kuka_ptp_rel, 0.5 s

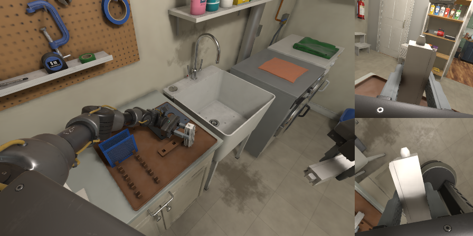R joints 123 34 -115 119 -72 21 40, 467 -240 1201, 0 0 -100, -74 -67 0, 35. L joints 55 31 -92 44 -6 80 -131, 581 185 987, -6 -100 -2, -100 6 0, 36. Torso joints 886. Base. Head 25 46. Camera 124 34 1583, 63 29 -72, 42 -91 0

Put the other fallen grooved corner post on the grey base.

R: PTP_REL {A1 0.21, A2 0.15, A3 0.16, A4 0.62, A5 -0.01, A6 -0.05, A7 0.50}
R: GRIP(23.5)
L: PTP_REL {A1 0.05, A2 0.68, A3 0.08, A4 1.45, A5 -0.03, A6 -0.78, A7 -0.07}
L: GRIP(23.9)
SET_base({forward 0.0, left 0.0, turn_left 0.01})
